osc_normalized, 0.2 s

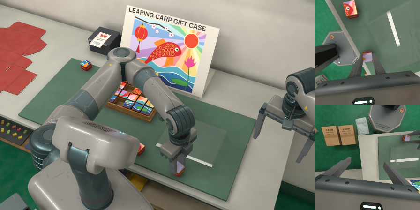R 579 -161 1051, -1 0 -100, -12 99 0, 128. L 408 79 856, 0 0 -100, 100 5 0, 35. Base. Camera -91 -339 1921, 46 47 -75, 71 -70 -1

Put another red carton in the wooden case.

[0.000, 0.000, 0.000, 0.000, 0.000, 0.000, -1.00, 0.057, 0.165, 0.123, 0.001, -0.001, 0.184, 0.52, 0.000, 0.000, 0.000]
